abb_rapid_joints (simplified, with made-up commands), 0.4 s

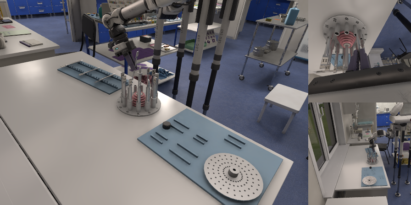R joints -58 111 107 137 85 94 -3, 533 77 149, -16 50 -85, -95 -32 -1, 6. Torso joints 647. Base. Camera 1138 751 529, -64 -56 -53, -69 72 7
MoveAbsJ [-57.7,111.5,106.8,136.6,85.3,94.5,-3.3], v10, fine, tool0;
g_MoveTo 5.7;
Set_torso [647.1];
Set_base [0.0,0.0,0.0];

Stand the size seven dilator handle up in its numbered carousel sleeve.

MoveAbsJ [-56.9,112.0,112.2,133.7,81.7,98.8,-9.2], v100, fine, tool0;
g_MoveTo 0.0;
